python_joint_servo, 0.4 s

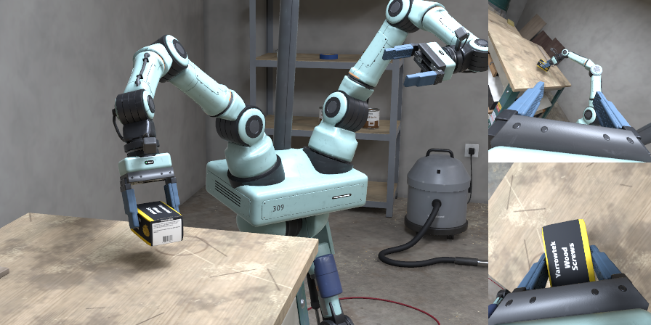R joints 77 28 46 73 -20 53 142, 377 -590 84, 39 -1 -92, 1 -100 1, 75. L joints 5 10 4 100 63 90 96, 338 46 335, -15 -99 -8, -86 9 50, 94. Torso joints 329. Camera 1629 -1081 535, -85 47 -25, 49 87 -1
right.servo_j([1.342, 0.487, 0.807, 1.281, -0.354, 0.919, 2.472])
right.gripper.move(0.075)
left.servo_j([0.088, 0.174, 0.069, 1.742, 1.091, 1.572, 1.674])
left.gripper.move(0.094)
torso.move(0.329)

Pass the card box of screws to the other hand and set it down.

right.servo_j([1.353, 0.460, 0.919, 1.285, -0.318, 1.069, 2.156])
right.gripper.move(0.065)
left.servo_j([-0.039, 0.428, 0.117, 1.640, 1.093, 1.437, 1.896])
